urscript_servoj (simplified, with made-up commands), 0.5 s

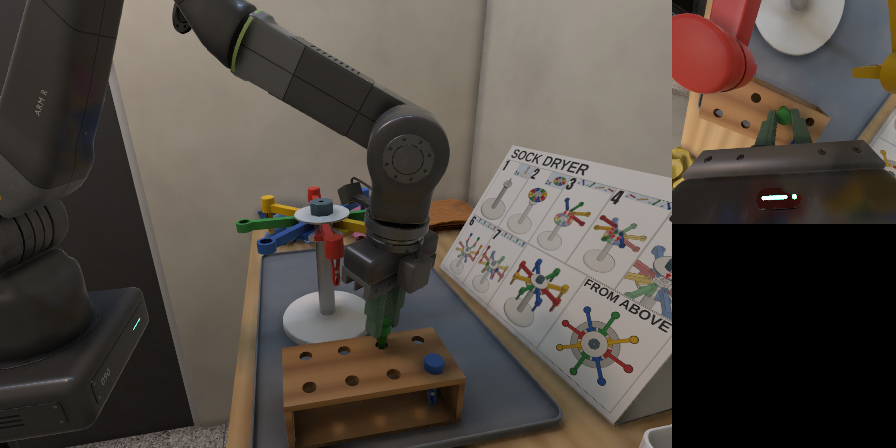R joints 14 46 75 7 65 -137, 569 -167 114, -7 12 -99, 87 50 0, 21. Torso joints 473. Base. Camera 461 -539 396, 13 92 -36, 99 -16 -4
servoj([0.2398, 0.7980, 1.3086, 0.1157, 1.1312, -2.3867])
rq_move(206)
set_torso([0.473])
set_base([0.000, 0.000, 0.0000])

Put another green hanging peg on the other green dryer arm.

servoj([0.2018, 0.6309, 1.2473, 0.1107, 1.3558, -2.3239])
rq_move(254)
